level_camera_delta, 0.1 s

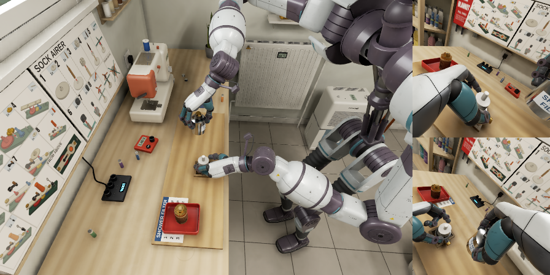R -28 657 688, 0 100 0, -92 0 -39, 49, tips 22 17 153, 30 86 155, 6 89 154. L 1 774 572, -53 57 63, 76 0 64, 36, tips 21 -19 153, 22 -97 154, 9 -55 90. Camera 850, 1 74 68, 100 -1 0

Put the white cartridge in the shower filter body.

R500500500500500500485t501534493i499480495m501485494 L500500500500500500501t500500500i500500500m500500502
